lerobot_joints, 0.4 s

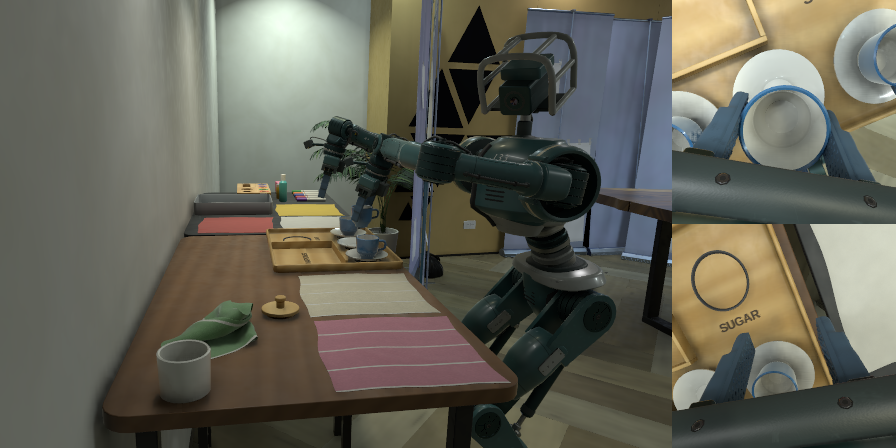R joints 97 53 -80 95 -97 96 -130, 528 -295 943, 25 -5 -97, -18 -98 1, 55. L joints 99 3 -88 90 -97 81 -126, 446 -112 906, 27 -19 -94, -57 -82 0, 61. Torso joints 263. Base. Camera 776 1296 1185, -18 -96 -21, -98 18 2
{"right_j1.pos": 96.7, "right_j2.pos": 53.2, "right_j3.pos": -79.9, "right_j4.pos": 94.6, "right_j5.pos": -96.5, "right_j6.pos": 96.1, "right_j7.pos": -129.7, "right_grip.pos": 50, "left_j1.pos": 99.0, "left_j2.pos": 3.0, "left_j3.pos": -88.1, "left_j4.pos": 90.4, "left_j5.pos": -96.6, "left_j6.pos": 80.6, "left_j7.pos": -125.8, "left_grip.pos": 55, "t1.pos": 262.8, "forward.pos": 0.0, "left.pos": 0.0, "turn_left.pos": 0.0}

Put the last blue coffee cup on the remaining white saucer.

{"right_j1.pos": 96.7, "right_j2.pos": 53.2, "right_j3.pos": -79.9, "right_j4.pos": 94.6, "right_j5.pos": -96.5, "right_j6.pos": 96.1, "right_j7.pos": -129.6, "right_grip.pos": 50, "left_j1.pos": 97.2, "left_j2.pos": 2.3, "left_j3.pos": -90.1, "left_j4.pos": 89.4, "left_j5.pos": -98.9, "left_j6.pos": 78.7, "left_j7.pos": -125.8, "left_grip.pos": 47, "t1.pos": 262.8, "forward.pos": 0.0, "left.pos": 0.1, "turn_left.pos": 0.0}
